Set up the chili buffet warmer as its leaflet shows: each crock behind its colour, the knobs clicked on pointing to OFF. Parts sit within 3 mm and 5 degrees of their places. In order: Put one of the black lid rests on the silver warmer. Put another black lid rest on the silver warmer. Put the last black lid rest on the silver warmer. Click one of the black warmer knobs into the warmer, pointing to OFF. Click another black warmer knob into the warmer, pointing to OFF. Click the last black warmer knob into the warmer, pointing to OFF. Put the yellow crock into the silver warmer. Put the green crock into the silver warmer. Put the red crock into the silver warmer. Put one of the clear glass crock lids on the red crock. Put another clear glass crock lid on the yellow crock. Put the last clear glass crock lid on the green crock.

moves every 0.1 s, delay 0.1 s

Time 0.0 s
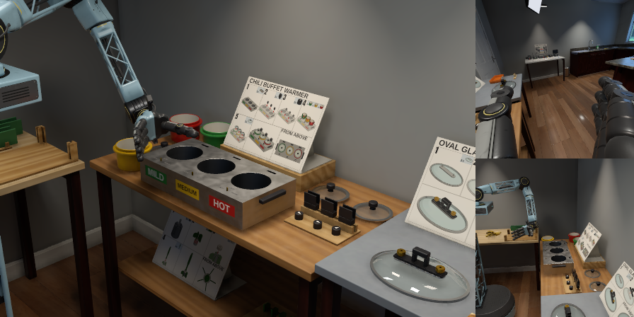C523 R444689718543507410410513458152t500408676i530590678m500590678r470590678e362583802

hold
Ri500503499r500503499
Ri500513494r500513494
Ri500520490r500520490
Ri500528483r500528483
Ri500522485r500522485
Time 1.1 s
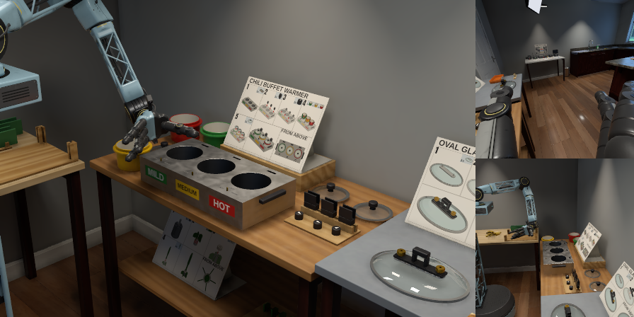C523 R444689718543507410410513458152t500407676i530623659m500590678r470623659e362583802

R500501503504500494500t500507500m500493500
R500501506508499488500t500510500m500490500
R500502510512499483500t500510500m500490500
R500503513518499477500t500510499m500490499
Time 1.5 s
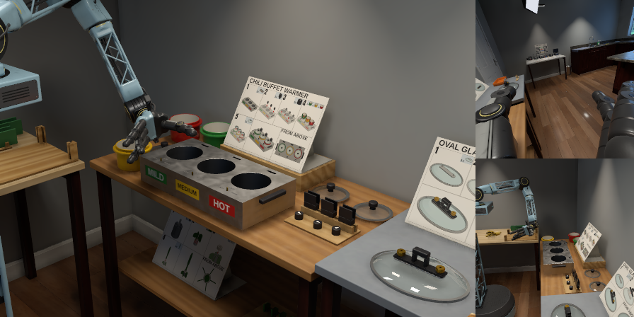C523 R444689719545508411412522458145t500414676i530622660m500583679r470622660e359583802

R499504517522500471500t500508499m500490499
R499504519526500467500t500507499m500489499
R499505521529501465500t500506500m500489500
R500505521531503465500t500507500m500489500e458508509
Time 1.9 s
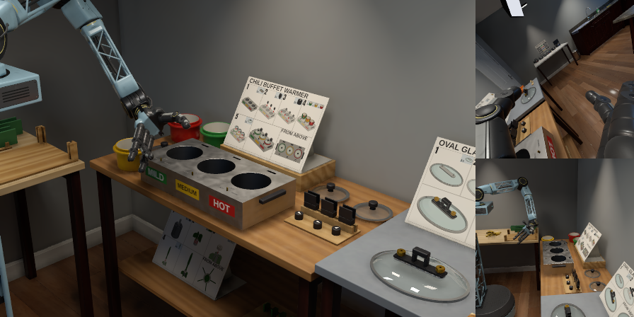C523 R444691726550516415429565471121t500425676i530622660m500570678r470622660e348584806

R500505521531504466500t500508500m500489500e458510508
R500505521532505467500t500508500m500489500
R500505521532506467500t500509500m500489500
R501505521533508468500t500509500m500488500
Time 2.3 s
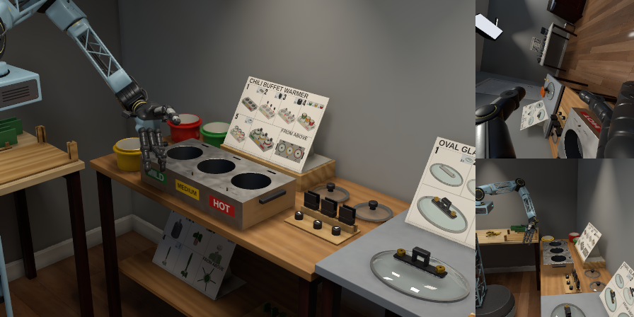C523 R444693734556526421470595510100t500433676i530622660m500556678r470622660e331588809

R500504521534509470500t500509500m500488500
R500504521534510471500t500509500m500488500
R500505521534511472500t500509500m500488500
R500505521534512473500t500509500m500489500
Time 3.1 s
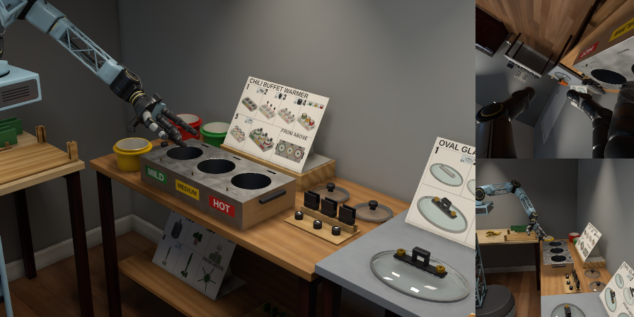C523 R444698752563546438551536578057t500452676i530622660m500533678r470622660e311594810

R501505521535518479500t500501500m500499500
R501505521535519480500t500508498i500501499m500486496r500501499
R501505521535520481500t500502500i500503497m500500501r500503497
R501505521535521483500t500505500m500502501
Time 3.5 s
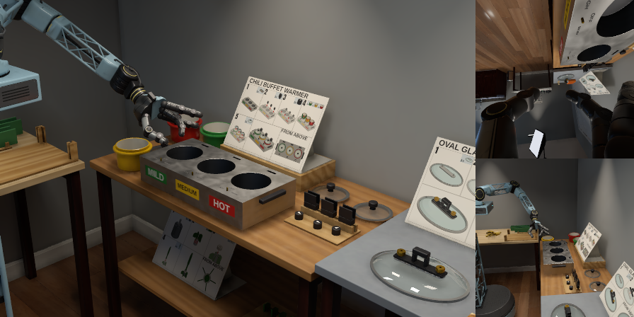C523 R445700761564555447572479566046t500460676i530622660m500529677r470622660e307594809

R501505521534522484500t500502500i500503497m500502501
R501505521534523485500t500503500i500505496m500503500r500505496
R500505521534524486500m500502500e504491499
R500505521534524487500i500504497r500503497e506489499
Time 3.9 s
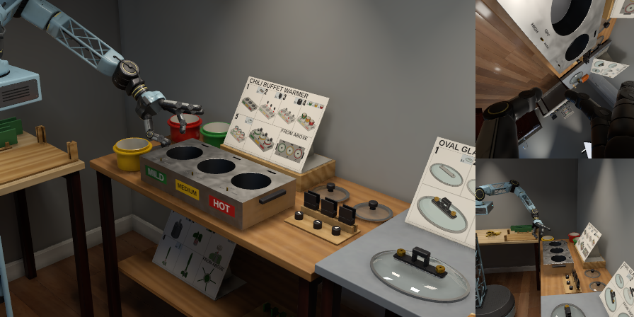C523 R445703770563564456576438521041t500464676i530622660m500529678r470622660e307591809

R501505520533525489500i500501499e506489500
R502504521532527490500e510488500
R501506521532528491500e510488500
R501506521531528492500
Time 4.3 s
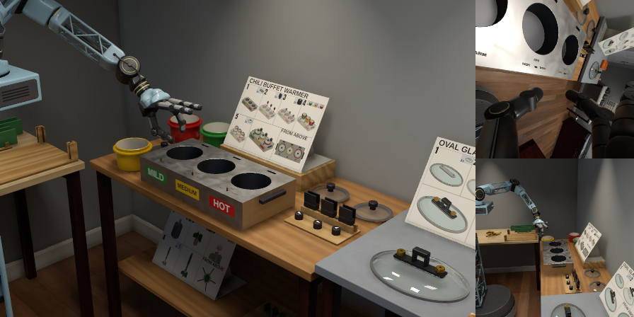C523 R445705779561571465561430463042t500466676i530624658m500531678r470625657e309588809

R501504521531529493500i500502498
R502505521530530494500
R502505522529531495500
R501505521527531496500
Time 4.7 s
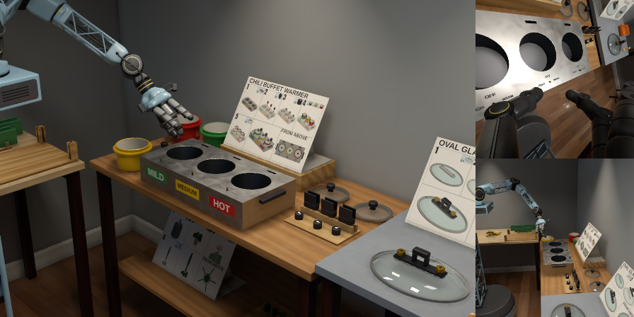C523 R445707788556579474528452417042t500466676i530623659m500531678r470625657e312585809

R501505520526530497500
R501504517523527498500
R502504514518522499500
R501503511513517500500e504502500
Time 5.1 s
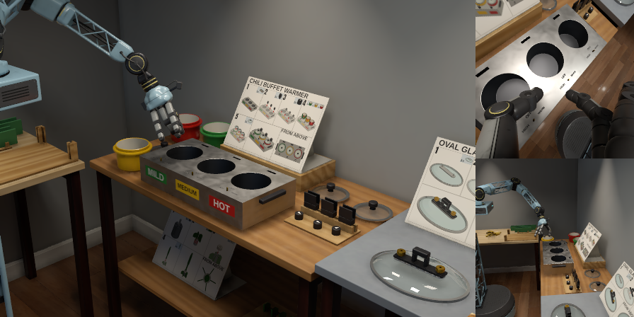C523 R446710796550584481486486402042t500466676i530623659m500531678r470625657e315586809

R500502508509512500500e502503500
R499501504505507500500e501500500
R500499502e501498500
hold
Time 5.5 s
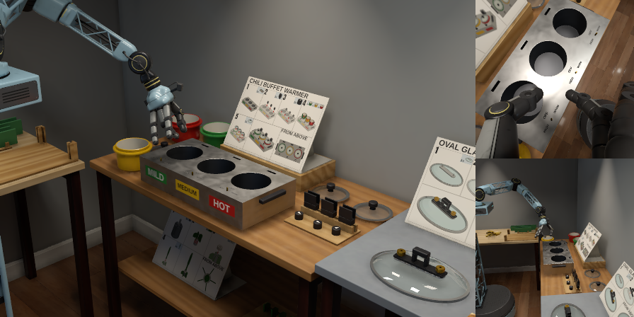C523 R446711800547587483467500405042t500466676i530623659m500531678r470625657e316587809

hold
hold
hold
hold
hold
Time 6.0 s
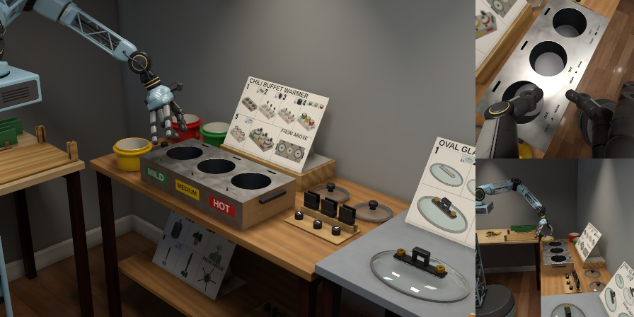C523 R446711800547587483467500405042t500466676i530623659m500531678r470625657e316586809

Re498502500
Re498503500
Re498502499
hold
R500499499e497504499
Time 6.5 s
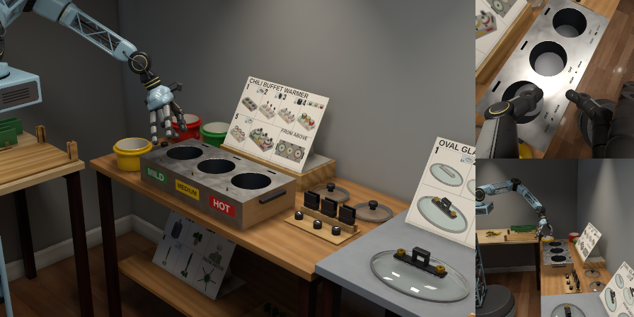C523 R446711800547587483467500405042t500466676i530623659m500531678r470625657e316587809

Re497503499
Re497506499
Re497505499
Re496506499
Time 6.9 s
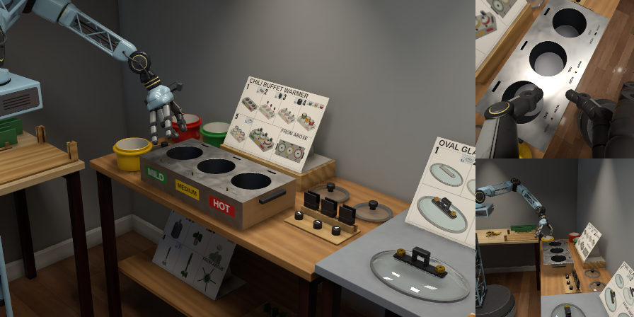C523 R446710799547587484467500405042t500466676i530623659m500531678r470625657e315588809

Re496506499
Re496507498
Re496507498
Re496508498
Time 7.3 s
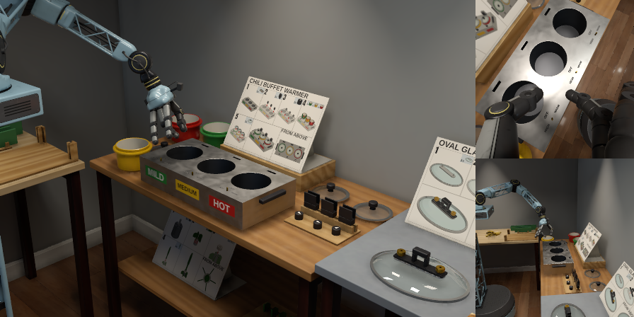C523 R446710800547587484467500405042t500466676i530623659m500531678r470625657e314591808

Re495508498
Re495509498
Re495509497
Re495510497
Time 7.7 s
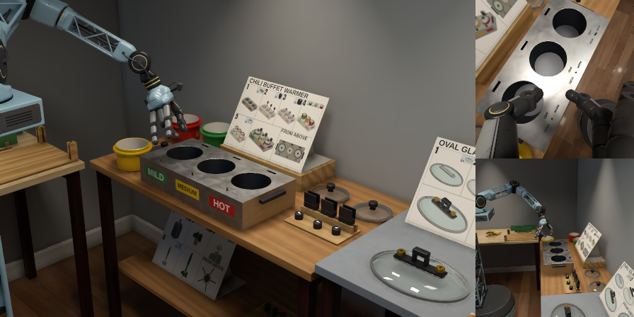C523 R446710799547587484467500405042t500466676i530623659m500531678r470625657e312594807

Re495511497
Re495510497
Re495510497
Re495511497
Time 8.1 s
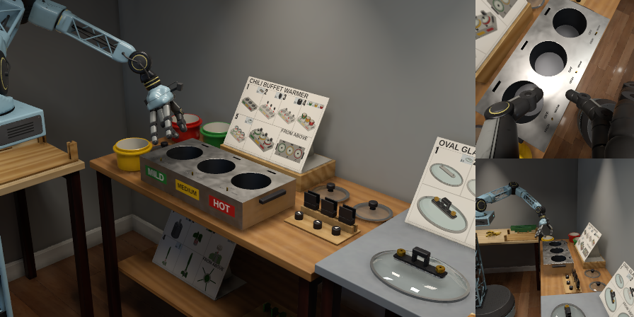C523 R446710800547587484467500405042t500466676i530623659m500531678r470625657e310597806

Re495511497
Re495511497
Re496510497
Re496510497
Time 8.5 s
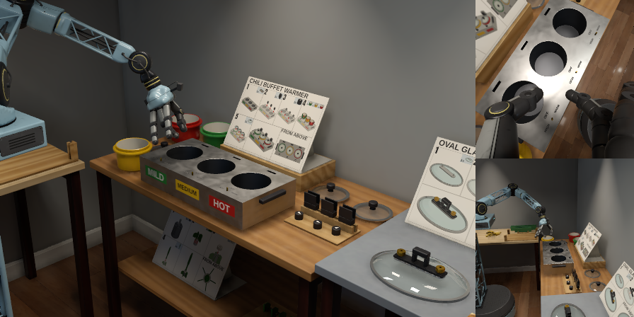C523 R446710800547587483467500405042t500466676i530623659m500531678r470625657e308602805

R501500499e496510497
R500501499e496511497
Re496511496
Re496512496
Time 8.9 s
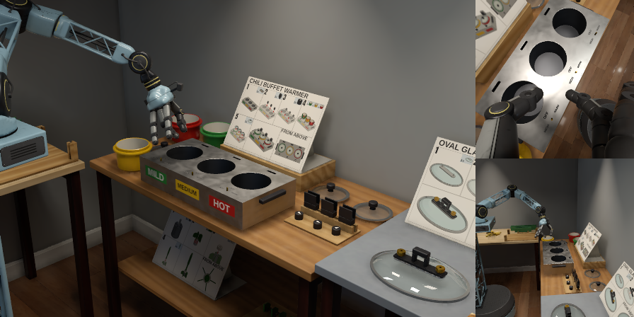C523 R446710799547587483467500405042t500466676i530623659m500531678r470625657e307605804

Re496512496
Re496512496
Re496513496
Re496514496
